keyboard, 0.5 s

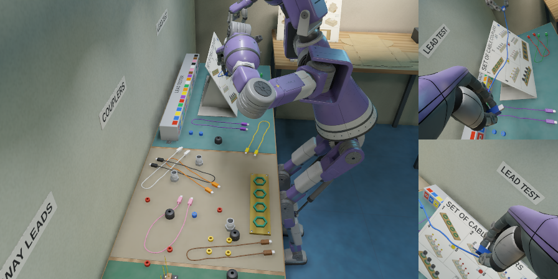R 127 592 1631, 0 100 0, -100 0 -7, 8, tips 15 34 124, 23 57 125, 6 58 125, -10 43 56. L 71 641 1286, 1 100 0, 40 0 -92, 8, tips 15 -35 125, 23 -58 125, 7 -59 126, -11 -43 56. Base. Camera 966, 0 60 80, 100 1 0

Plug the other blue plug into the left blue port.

R> d1 w16 x8 thumb -1 0 -1 L> d2 w16 x8
